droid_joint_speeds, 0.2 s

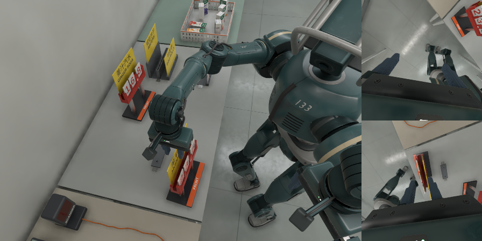R joints 111 -10 -88 41 -74 104 -2, 519 63 1185, -1 1 -100, 82 -57 -1, 32. L joints 9 133 22 102 -39 105 -155, 297 339 1308, 0 0 -100, 0 -100 0, 110. Torso joints 428. Base. Camera 546 397 1822, -10 -57 -82, -96 26 -7

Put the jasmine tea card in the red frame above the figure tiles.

[0.08, 0.02, 0.13, 0.61, 0.13, -0.06, 0.63, 0.38, 0.00, 0.00, 0.00, 0.00, 0.00, 0.00, 0.00, 0.00, 0.000, 0.000, 0.000, 0.00]
